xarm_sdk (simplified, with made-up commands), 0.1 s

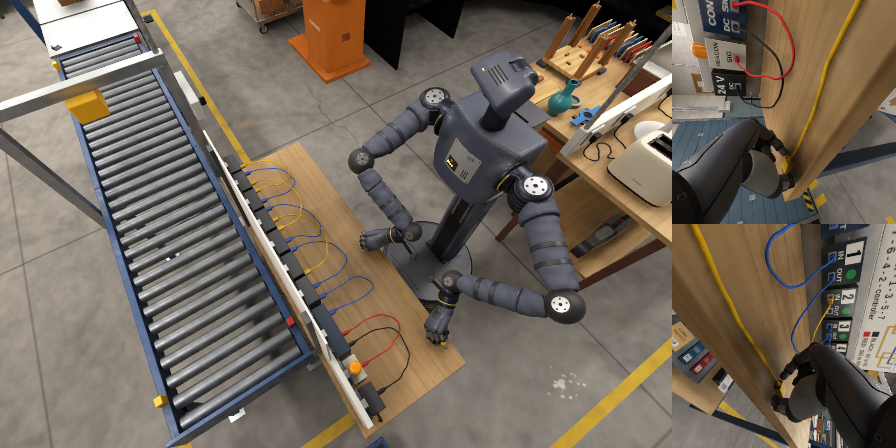R 451 -47 13, 1 -67 -74, 100 1 0, 14, tips 14 27 124, 15 67 125, 7 44 74, -10 40 66, -21 39 59. L 445 409 13, -1 67 -74, -100 -2 0, 14, tips 14 -26 124, 15 -67 126, 7 -43 74, -10 -40 66, -21 -39 59. Base. Camera 850 426 1227, -24 -43 -87, -86 51 -2
right.set_servo_cartesian([451.0, -47.3, 12.9, 179.7, 41.9, 90.6])
right.set_gripper_position(122)
right.move_thumb(14.2, 26.9, 124.4)
right.move_index(15.1, 67.5, 125.3)
right.move_middle(6.6, 43.8, 74.0)
right.move_ring(-9.7, 40.0, 66.0)
right.move_little(-21.0, 39.4, 59.2)
left.set_servo_cartesian([445.0, 409.2, 12.8, -179.6, 42.0, -88.6])
left.set_gripper_position(123)
left.move_thumb(14.1, -26.3, 124.4)
left.move_index(14.7, -67.5, 125.6)
left.move_middle(6.6, -42.9, 73.6)
left.move_ring(-10.0, -40.1, 66.1)
left.move_little(-21.2, -39.2, 59.4)
base.move(0.0, 0.0, 0.0)

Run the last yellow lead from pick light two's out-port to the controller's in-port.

right.set_servo_cartesian([451.2, -48.1, 10.7, 180.1, 41.9, 90.9])
right.set_gripper_position(83)
right.move_thumb(15.2, 32.0, 124.4)
right.move_index(15.0, 63.5, 125.3)
right.move_middle(6.5, 44.0, 74.1)
right.move_ring(-9.8, 40.0, 65.5)
right.move_little(-20.7, 39.4, 59.3)
left.set_servo_cartesian([444.7, 410.3, 10.6, -180.3, 41.8, -89.1])
left.set_gripper_position(81)
left.move_thumb(15.1, -31.3, 124.4)
left.move_index(15.7, -62.5, 125.7)
left.move_middle(6.5, -43.1, 73.2)
left.move_ring(-10.1, -40.1, 66.2)
left.move_little(-20.9, -39.2, 59.4)
base.move(-0.1, 0.0, 0.0)
